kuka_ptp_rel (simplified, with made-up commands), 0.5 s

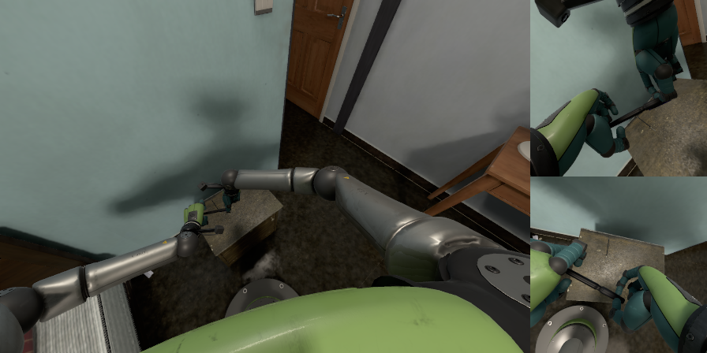R joints 55 9 -89 67 55 -63 67, 492 51 222, -49 15 -86, 87 2 -49, 1, tips 20 34 106, 22 55 109, 7 45 63, -10 43 56, -22 41 51. L joints 40 42 -93 100 -24 -57 107, 498 149 232, 35 -8 -94, -94 1 -35, 14, tips 17 -27 106, 17 -67 108, 6 -44 74, -10 -40 66, -21 -39 59. Camera 121 -19 949, 57 -15 -81, -25 -97 0

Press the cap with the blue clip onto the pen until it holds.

R: GRIP(0.0)
R: SET_index({index_x -0.1, index_y -0.2, index_z 0.5})
L: GRIP(4.7)
L: SET_thumb({thumb_x 0.1, thumb_y -5.5, thumb_z 0.0})
L: SET_index({index_x 0.5, index_y 8.7, index_z 0.2})
